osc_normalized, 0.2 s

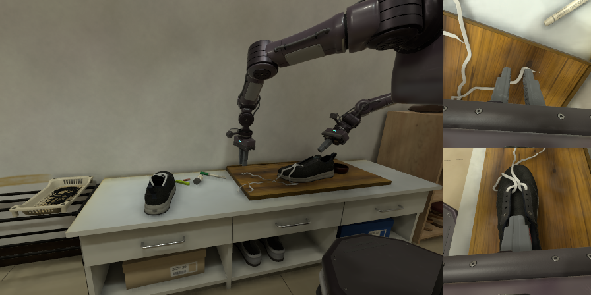R 492 -4 556, -6 76 -64, 100 7 0, 0. L 557 365 493, 3 1 -100, 97 24 4, 18. Base. Camera -331 704 808, 94 -25 -25, -25 -97 2

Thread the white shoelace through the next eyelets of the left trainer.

[0.000, 0.000, 0.000, 0.000, 0.000, 0.000, 0.99, 0.025, -0.009, -0.005, 0.000, 0.031, -0.397, 0.67, 0.000, 0.000, 0.000]
